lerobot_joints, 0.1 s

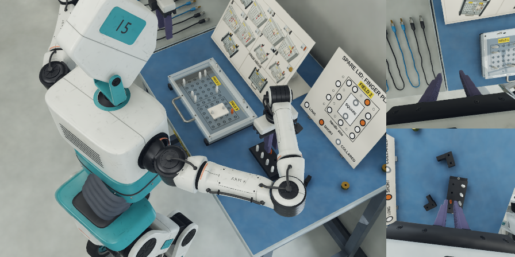R joints 102 72 -94 116 -84 95 -25, 390 -338 56, 1 0 -100, -93 36 -1, 18. L joints 102 41 -86 84 -82 102 -157, 514 241 128, 0 0 -100, -36 -93 0, 56. Torso joints 293. Base. Camera -398 -762 1402, 41 40 -82, 66 -75 -4
{"right_j1.pos": 101.7, "right_j2.pos": 72.4, "right_j3.pos": -94.3, "right_j4.pos": 116.5, "right_j5.pos": -84.1, "right_j6.pos": 94.5, "right_j7.pos": -25.0, "right_grip.pos": 14, "left_j1.pos": 102.0, "left_j2.pos": 41.3, "left_j3.pos": -86.2, "left_j4.pos": 84.2, "left_j5.pos": -82.0, "left_j6.pos": 102.4, "left_j7.pos": -157.1, "left_grip.pos": 43, "t1.pos": 293.0, "forward.pos": 0.0, "left.pos": 0.0, "turn_left.pos": 0.0}

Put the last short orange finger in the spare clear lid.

{"right_j1.pos": 100.3, "right_j2.pos": 72.6, "right_j3.pos": -94.9, "right_j4.pos": 116.8, "right_j5.pos": -85.4, "right_j6.pos": 93.0, "right_j7.pos": -25.0, "right_grip.pos": 14, "left_j1.pos": 102.0, "left_j2.pos": 41.3, "left_j3.pos": -86.2, "left_j4.pos": 84.2, "left_j5.pos": -82.0, "left_j6.pos": 102.4, "left_j7.pos": -157.1, "left_grip.pos": 43, "t1.pos": 293.0, "forward.pos": 0.0, "left.pos": 0.0, "turn_left.pos": 0.0}
